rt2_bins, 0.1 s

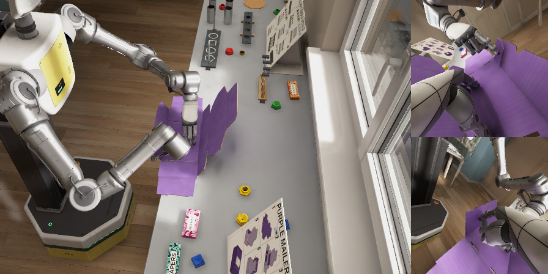R 543 -125 823, -4 10 -99, -40 91 10, 0, tips 27 86 102, 31 119 131, 5 43 71, -11 41 64. L 603 37 797, 1 -2 -100, -15 99 -2, 104, tips 9 10 133, 25 -113 135, 7 -113 135, -11 -113 131. Base. Camera 785 -1111 2056, -6 67 -74, 99 11 2

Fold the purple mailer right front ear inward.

0 128 128 128 128 128 128 255 128 128 128 128 128 128 128 128 128 128 128 128 128 128 128 128 128 128 0 128 128 128 128 128 128 128 128 128 128 128 128 128 128 128
